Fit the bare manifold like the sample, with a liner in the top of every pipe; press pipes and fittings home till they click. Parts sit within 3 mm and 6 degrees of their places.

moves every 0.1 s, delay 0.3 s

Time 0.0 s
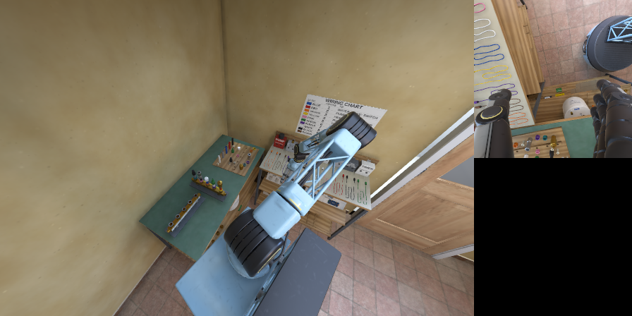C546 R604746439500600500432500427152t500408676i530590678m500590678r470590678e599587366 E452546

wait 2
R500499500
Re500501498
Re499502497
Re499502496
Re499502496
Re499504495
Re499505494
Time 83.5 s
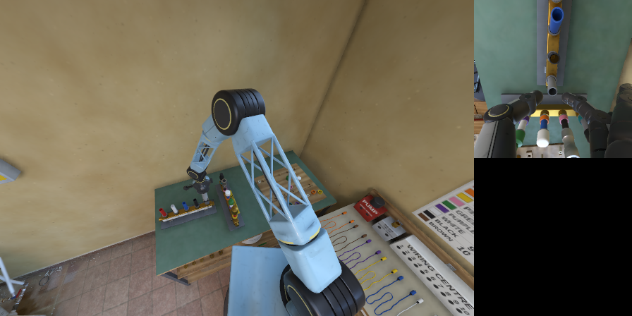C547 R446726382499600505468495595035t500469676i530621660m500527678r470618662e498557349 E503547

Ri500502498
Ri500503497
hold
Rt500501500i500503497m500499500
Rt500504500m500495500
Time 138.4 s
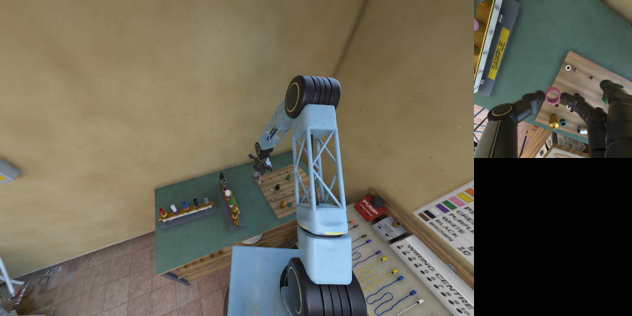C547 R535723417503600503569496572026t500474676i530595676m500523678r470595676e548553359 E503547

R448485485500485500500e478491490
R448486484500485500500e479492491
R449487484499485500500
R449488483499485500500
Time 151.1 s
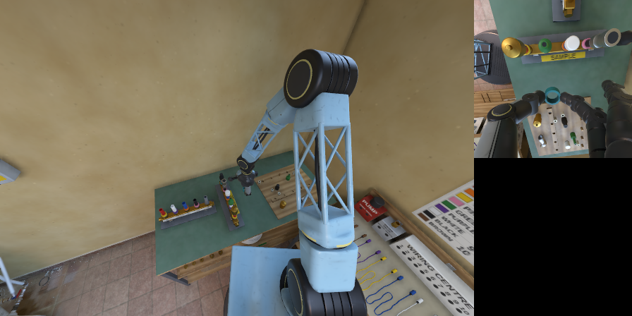C547 R507710383500600504479496598026t500474676i530598675m500523678r470594676e543536344 E503547

R445494498500497500500
R445496498501497501500e473508501
R446500499500497501500e474511504
R447504499e471515506
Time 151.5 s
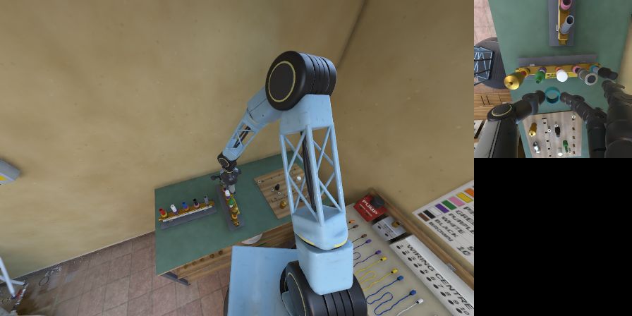C547 R484706383500600503475497597026t500474676i530598675m500523678r470594676e532536343 E503547

R448512499500498500500e467520508
R451519499501497500500e466523509
R462528499
R475533500501499501500
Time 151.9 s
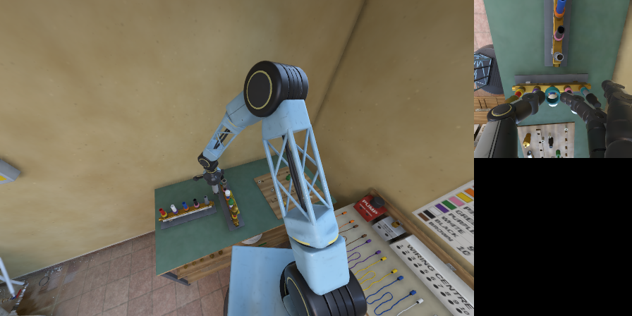C547 R461707382499600503471497596026t500474676i530598675m500523678r470594676e520541344 E503547

R488530500
R496522500
R500511500
R501503500500499501500
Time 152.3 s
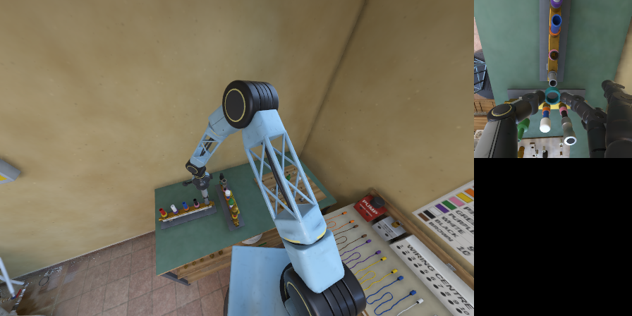C547 R447719382499600503469497595026t500474676i530598675m500523678r470594676e506552349 E503547

hold
R501500500500500500500
hold
hold
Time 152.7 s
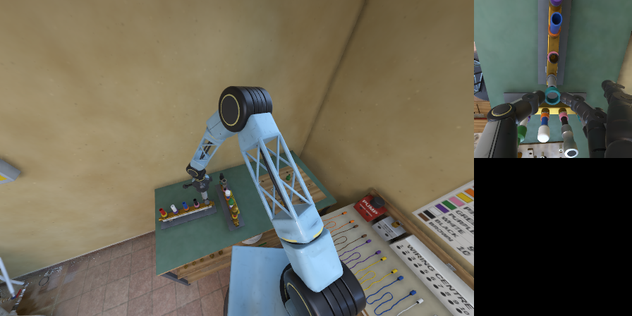C547 R446723382499600503468496595026t500474676i530598675m500523678r470594676e503556351 E503547

hold
R501499500
R501499500
hold
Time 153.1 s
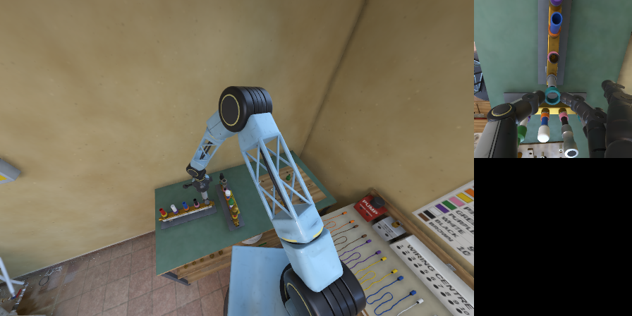C547 R446723382499600503468496595026t500474676i530598675m500523678r470594676e503556351 E503547

R500499499
hold
hold
hold
R500505501
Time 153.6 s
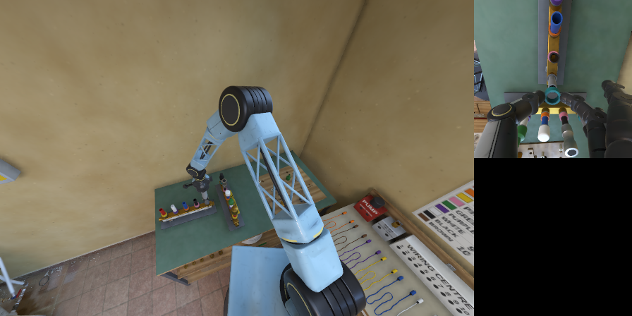C547 R446723382499600503468496595026t500474676i530598675m500523678r470594676e503556350 E503547

R499510501
R499511500
R500510500
R500510500
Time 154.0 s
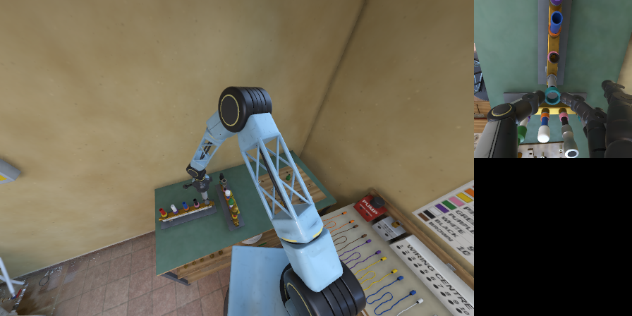C547 R446724382499600503468496595026t500474676i530598675m500523678r470594676e503557351 E503547

R500512500
R499520500
R500527500
R501532500
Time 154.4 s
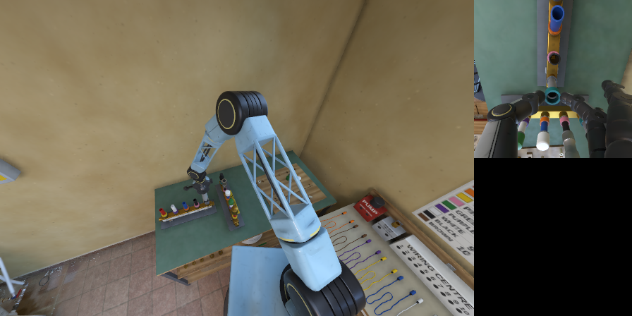C547 R446729382499600503468497595026t500474676i530598675m500523678r470594676e501560352 E503547

R500532500
R500525500
R500516501
R501508499
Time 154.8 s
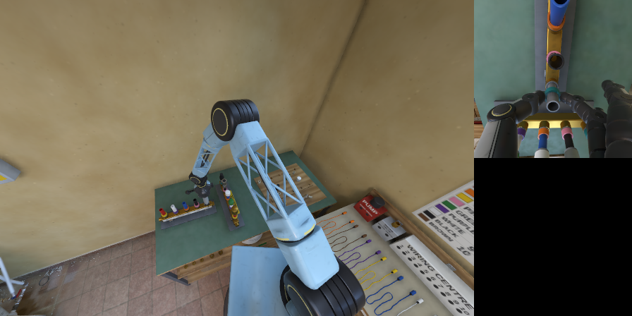C547 R446741382499600503468497595026t500474676i530598675m500523678r470594676e496568355 E503547

hold
hold
hold
hold
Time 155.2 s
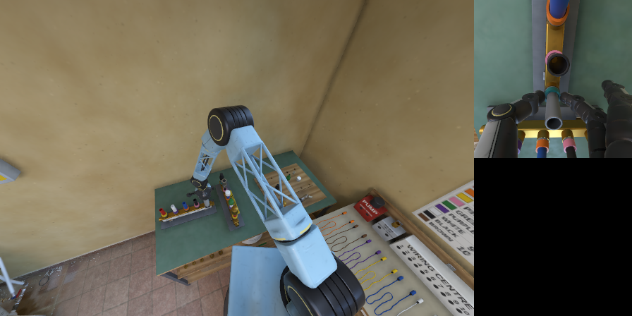C547 R446747382499600503468497595026t500474676i530598675m500523678r470594676e492574356 E503547

hold
hold
R500501501
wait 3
R500500500t500504499m500494498
Rt500499500m500499500
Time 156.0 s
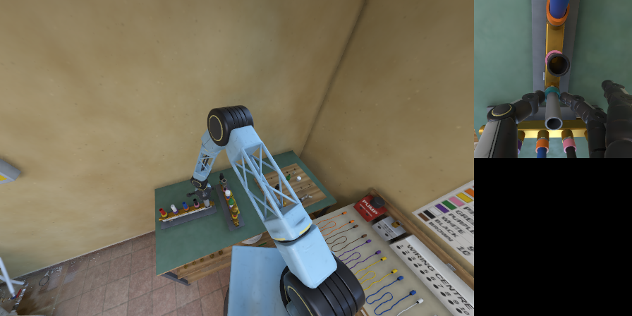C547 R446747382499600503468496595026t500474676i530598675m500523678r470594676e492574356 E503547

Rm500501500
Rt500499500
Rt500499500m500501500
Rt500499500i500502499m500501500r500502499
R500499500t500495500i500505497m500506500r500506498
Rt500493500i500515491m500507500r500518491
Rt500495500i500519487r500520489
Rt500498500i500516489r500518488
Ri500513490m500501500r500514490e503499501
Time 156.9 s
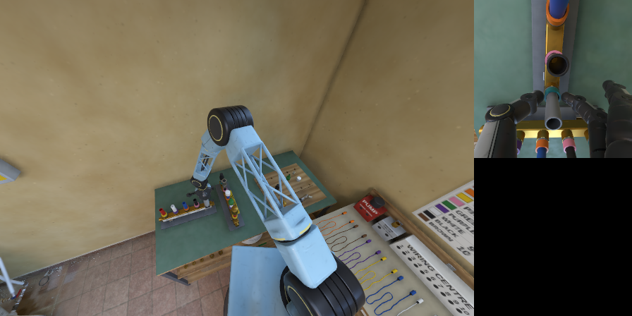C547 R446747382499600503468496595035t500470676i530601674m500527678r470598675e492574356 E503547

R501498500r500510492
R501488500i500505496
R501474499i500503498
R506457500500498500500
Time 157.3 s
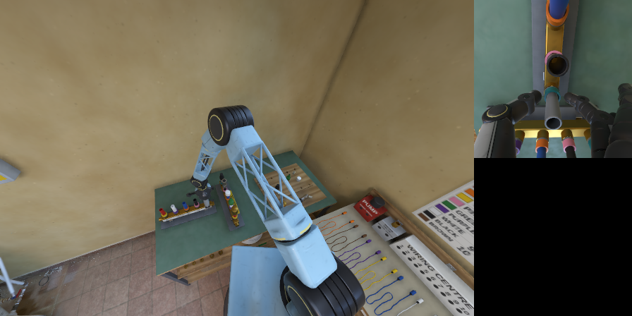C547 R446747382499600503468496595042t500466676i530621660m500532678r470620661e493574356 E503547

R514445501500495500500r500501499
R526442502500491499500e546457492
R536445503499488499500i500502498e554460494
R546455505499485499500e557466495
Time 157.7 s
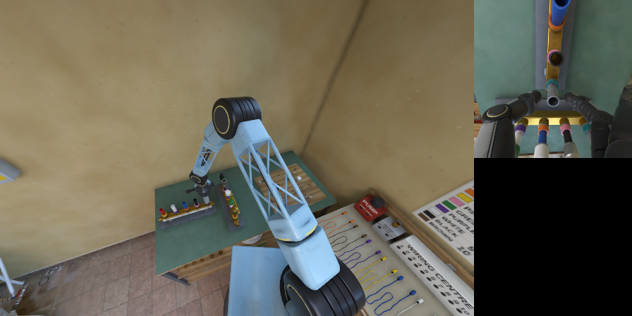C547 R448734383498600504466496594042t500466676i530624658m500532678r470624658e498565354 E503547

R552466506499482499500
R555478505499481499500
R555485506499481499500
R555492506499481498500
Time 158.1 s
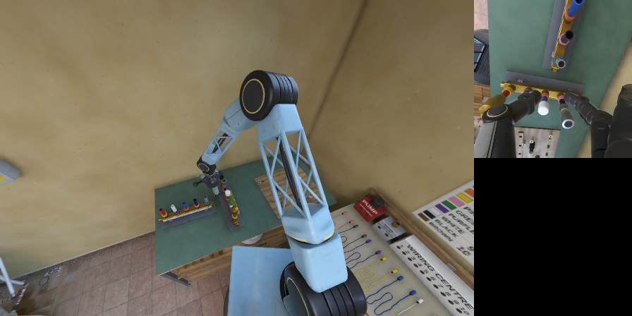C547 R463712384498600504449496586042t500466676i530623659m500532678r470624657e518547350 E503547

R555496505499481498500
R555499505499481499500e548499501
R555502506499481499500e549501501
R555505506500481499500e546503501
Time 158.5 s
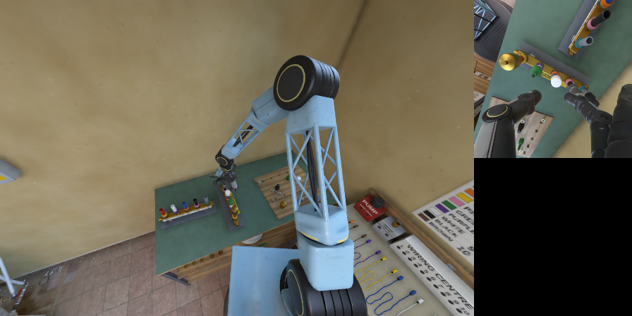C547 R486706386499600503426497567042t500466676i530623659m500532678r470624657e539540348 E503547

R553506505500481499500e543504500
R553508505500481499500
R554510505499482499500
R554511506499482499500
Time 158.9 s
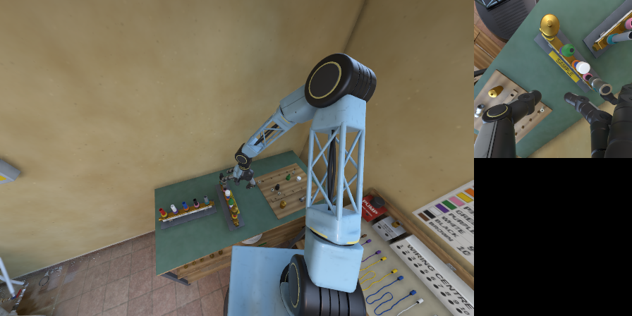C547 R510707388499600503410498543042t500466676i530623659m500532678r470624657e559540348 E503547

R554512506500481499500
R554513505500481499500
R554514505500481499500e543514494
R554514506500482499500e544516493
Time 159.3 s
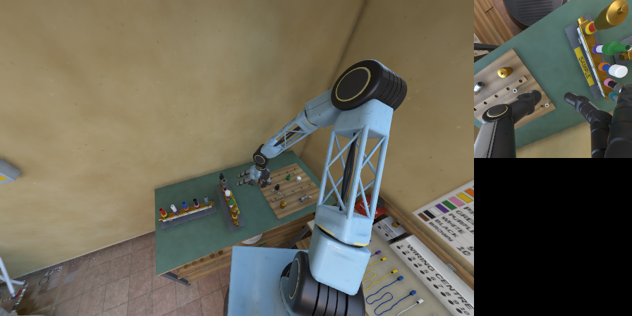C547 R533711391499600502401499516042t500466676i530623659m500532678r470624657e577544347 E503547

R554514505500482499500e543516492
R553514505501481499500e541516490
R553514505501481499500
R554514505500481499500
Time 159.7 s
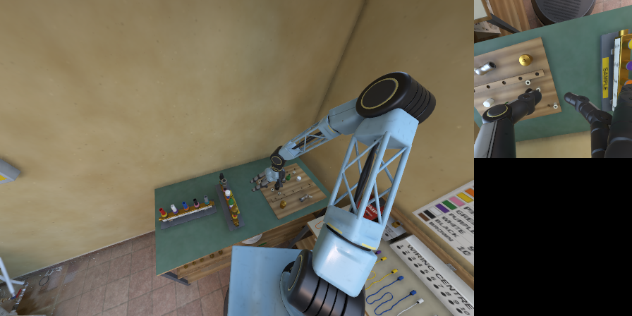C547 R556717393499600501401499488042t500466676i530623659m500532678r470624657e596550345 E503547

R554514506500481499500
R554515506500481499500
R554516505500482499500e537523484
R553517505501482499500e536525483
